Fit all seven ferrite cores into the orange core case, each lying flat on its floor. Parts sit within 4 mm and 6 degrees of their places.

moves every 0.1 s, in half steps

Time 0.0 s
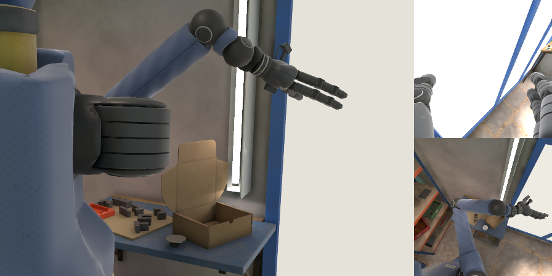C509 R572518562584543532537497407152t500408677i515590678m485590678e424538582

R497496497
hold
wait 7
Rt500501500i500499500m500499500
R497498497498498501500t500509500i500491500m500491500e498492499
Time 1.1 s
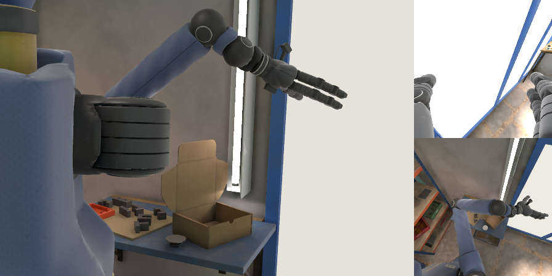C509 R572518562584543532537497407152t500409677i515589678m485589678e424538582

R498502494492496502500t500512500i500488500m500488500e487470497
R496506487485492506500t500511499i500489499m500489499e482430497
R493510483478486510500t500508499i500490499m500490499e488402495
R492512479475482513500t500506500i500489500m500489500e506400498
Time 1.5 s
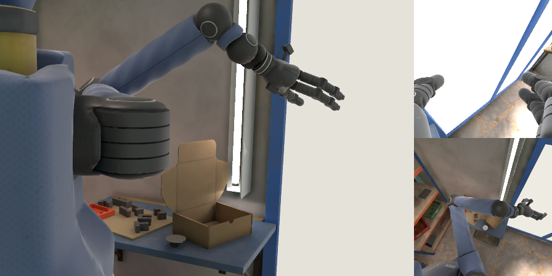C509 R572521559579551533545488411127t500424676i515573678m485573678e421524581

R492516479471480516500t500506500i500488500m500488500e515394496
R494518479471478516500t500506500i500488500m500488500e514386490
R492516479473476516500t500507500i500488500m500488500e512378482
R490514480475474515500t500508500i500488500m500488500e515382479
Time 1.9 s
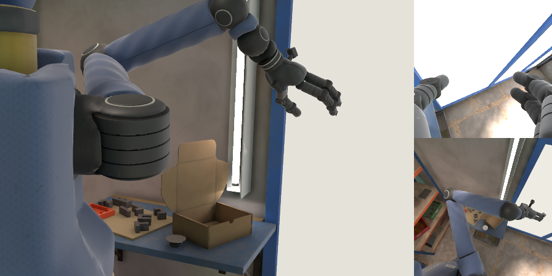C509 R571525556569564534558478422107t500430677i515560678m485560678e423501579

R492514479475474515500t500509500i500488500m500488500e520386476
R494516479477474515500t500509500i500488497m500488497e526392474
R494516479477472515500t500509500i500488491m500488491e531396471
R492516479479472514500t500510500i500487485m500487485e537402467
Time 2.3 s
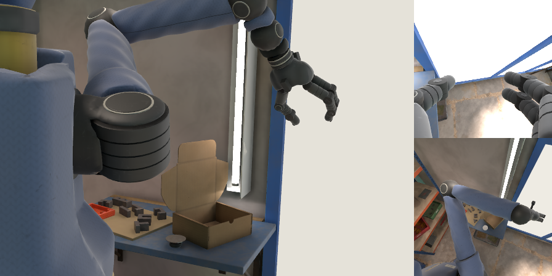C509 R569529552556576534575473439080t500441677i515544674m485544674e428477573

R492516479481472514500t500510500i500488486m500488486e538406465
R492516479483472515500t500511495i500489491m500489491e542406464
R495514481485474512500t500512489i500490497m500490497e543414461
R496510487488480510500t500512485i500490499m500490499e531436469
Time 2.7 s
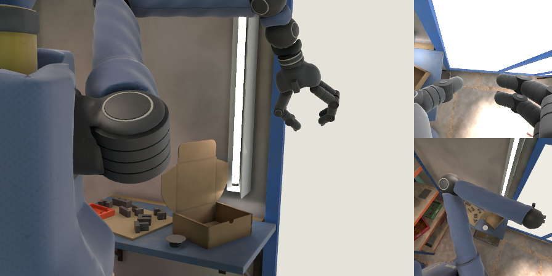C509 R568534548540585534589474461047t500458669i515528661m485528661e435457565

R495504491493488506500t500512487e519460478
Rt500509493i500494500m500494500e510482491
Rt500507497i500495500m500495500
R498496499500500500500t500505499
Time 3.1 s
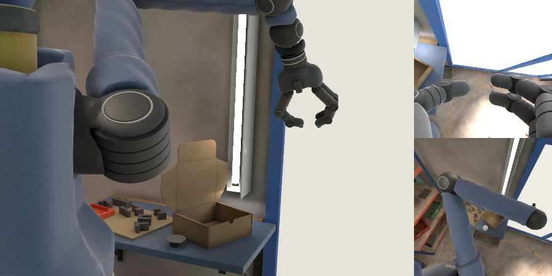C509 R567534548537587534590475465027t500470659i515520660m485520660e437451562

Rt500505500
Rt500507500
Rt500506500
Rt500506500
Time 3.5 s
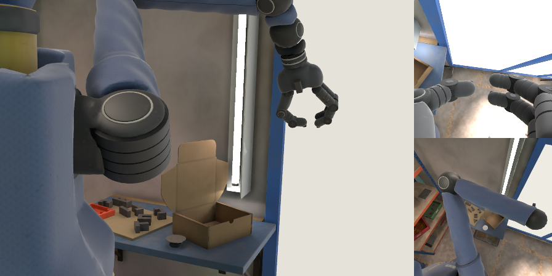C509 R568534548537587534590475465019t500477659i515519660m485519660e438451562

Rt500501499i500498499m500498499 B499501504
Rt500501500i500499500m500499500 B496505514
Rt500501500i500501500m500501500 B492509527
Ri500501500m500501500 B488513541
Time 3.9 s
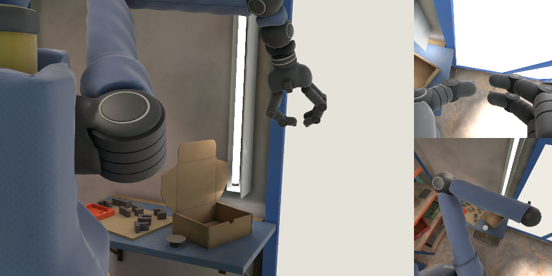C509 R559534554535587536592476470017t500479658i515518660m485518660e430451561

B484516552
B481519562
B478521570
B476523576
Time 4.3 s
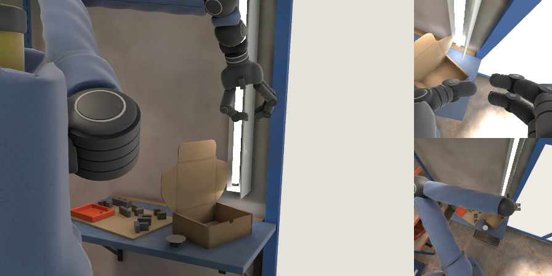C509 R525534572528587541596475487017t500480659i515519660m485519660e400451556

B475524579
B475524580
B476524578
B477523575
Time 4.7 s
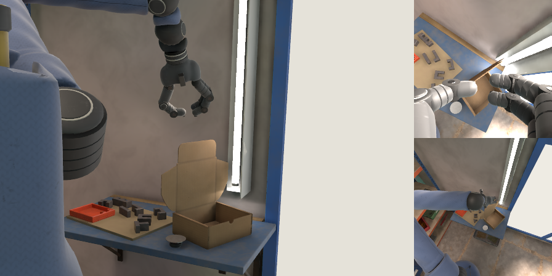C509 R481534585518587547596475509017t500480659i515519660m485519660e363451541

B479521568
B482518559
B485516550
B489512537
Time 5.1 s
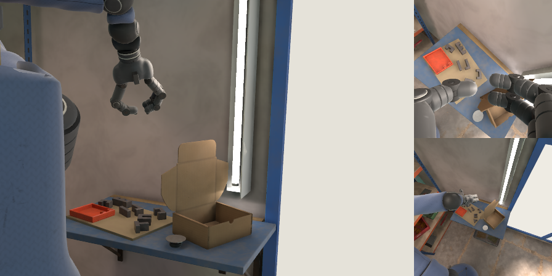C509 R448534588510587549594475525017t500480659i515519660m485519660e336451525

B492508525
B496504512
hold
hold
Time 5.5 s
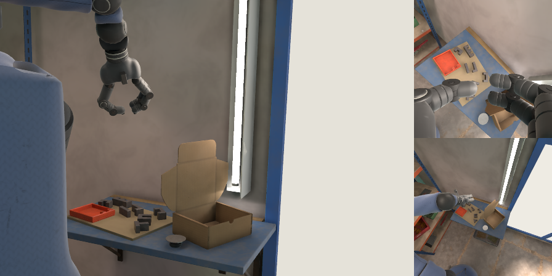C509 R441534588508587549593475528017t500480659i515519660m485519660e330451520

hold
hold
R501504498498500501500e508498506
R509520504496500501500e519488509
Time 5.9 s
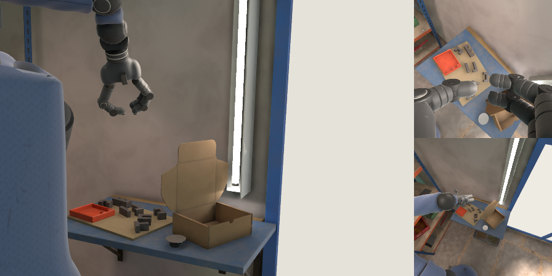C509 R441535588508587548593476528017t500480659i515519660m485519660e330451519

R521548515488500501500e544466515
R530572525482500503500e560468535
R536586532480498503500e562500568
R538594533478498502500e556536590
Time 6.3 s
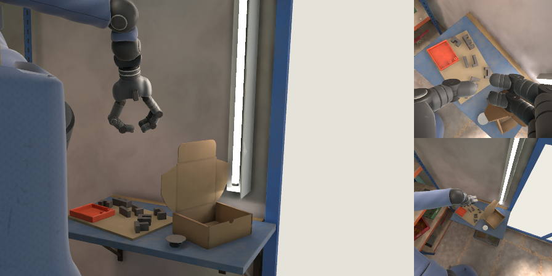C509 R448551594506593537593482531017t500480659i515519660m485519660e341446527

R538594533478500502500e553552595
R538592531478500502500e557556592
R539592529480500503500e560558589
R540594531480498503500e564562588
